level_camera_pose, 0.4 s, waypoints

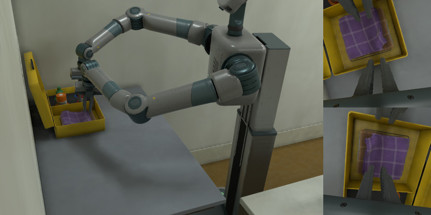R -382 901 1655, -11 99 -4, -92 -12 -37, 16. L -336 902 1540, -16 96 23, 97 10 24, 16. Base. Camera 1045, 2 49 87, 100 -4 0
R404725664489599496408488463016 L416725635484596523597510524016 B500500500

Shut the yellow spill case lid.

R404720665491599492404489473050 L418722632486596526597508524016
